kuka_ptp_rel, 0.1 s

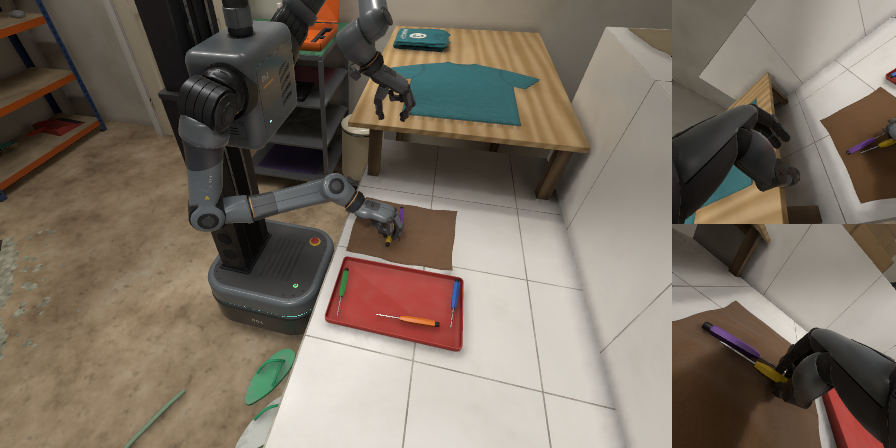R joints -17 13 -37 113 -41 -49 53, 474 -104 21, 34 -2 -94, 94 -4 34, 10, tips 17 32 123, 25 59 125, 6 59 124, -14 42 56. L joints 137 61 -115 127 -94 69 -82, 427 77 300, 0 9 -100, -98 -20 -2, 42, tips 17 -18 124, 26 -76 125, 6 -76 124, -13 -40 67. Torso joints 465. Base. Camera 539 -857 770, -21 69 -69, 96 27 -2

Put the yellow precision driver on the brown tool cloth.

R: GRIP(0.0)
R: SET_thumb({thumb_x 0.1, thumb_y -0.2, thumb_z 0.9})
L: GRIP(41.8)
